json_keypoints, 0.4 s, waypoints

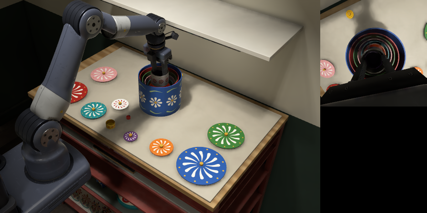R 625 -33 180, 14 0 -99, -6 -100 -1, 46. Base. Camera -368 -825 1038, 60 48 -64, 62 -78 0
{"arm": {"points": [607.8, -32.9, 298.6, 626.8, -0.4, 180.0, 622.7, -66.0, 179.6]}, "base": [0.0, 0.0, 0.000]}

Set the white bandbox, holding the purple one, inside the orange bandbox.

{"arm": {"points": [607.8, -34.6, 288.3, 626.7, -1.4, 169.6, 623.5, -69.3, 169.5]}, "base": [0.0, 0.2, 0.000]}
